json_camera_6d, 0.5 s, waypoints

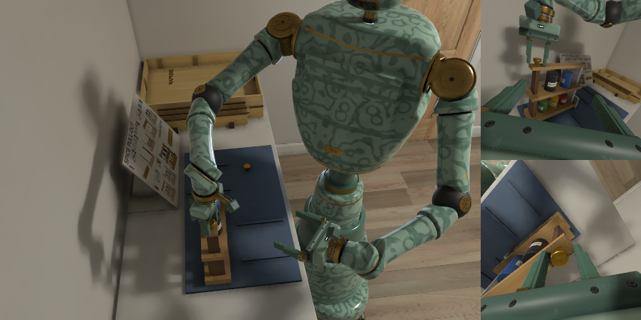R -84 179 1169, 4 72 70, -35 66 -66, 42. L 132 185 1121, -83 -28 48, 55 -59 59, 110. Base. Camera 1250, -3 -71 -70
{"right": {"position": [-0.084, 0.179, 1.169], "rotation": [0.935, 0.222, -0.276, -0.352, 0.661, -0.663], "gripper": 0.042}, "left": {"position": [0.132, 0.185, 1.121], "rotation": [-0.122, -0.753, -0.647, 0.547, -0.594, 0.589], "gripper": 0.110}, "base": [0.000, 0.000, 0.000]}

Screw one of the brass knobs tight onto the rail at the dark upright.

{"right": {"position": [-0.082, 0.179, 1.169], "rotation": [0.699, -0.521, 0.491, 0.714, 0.471, -0.517], "gripper": 0.042}, "left": {"position": [0.132, 0.185, 1.121], "rotation": [-0.122, -0.753, -0.646, 0.547, -0.594, 0.589], "gripper": 0.110}, "base": [0.000, 0.000, 0.000]}
